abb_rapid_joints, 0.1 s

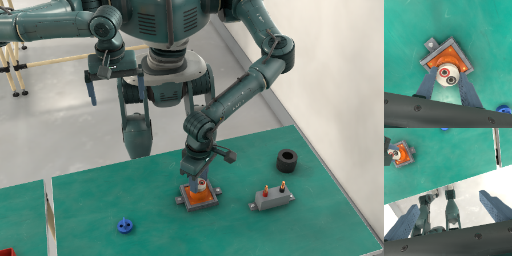R joints 108 48 -89 117 -72 97 -110, 378 -175 290, 0 0 -100, 0 -100 0, 110. L joints 84 8 -102 70 89 -76 107, 511 8 62, 0 0 -100, 71 -71 0, 39. Torso joints 458. Base. Camera 1252 -157 958, -72 14 -67, 20 98 -1
T_ROB_R: MoveAbsJ [108.5,48.5,-89.0,117.3,-72.2,97.4,-109.9], vmax, fine, tool0;
T_ROB_R: g_MoveTo 110.0;
T_ROB_L: MoveAbsJ [83.6,8.5,-101.9,69.5,88.7,-75.8,107.0], vmax, fine, tool0;
T_ROB_L: g_MoveTo 39.0;
Set_torso [457.7];
Set_base [0.0,0.0,0.0];

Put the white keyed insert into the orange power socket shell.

T_ROB_L: g_MoveTo 52.0;
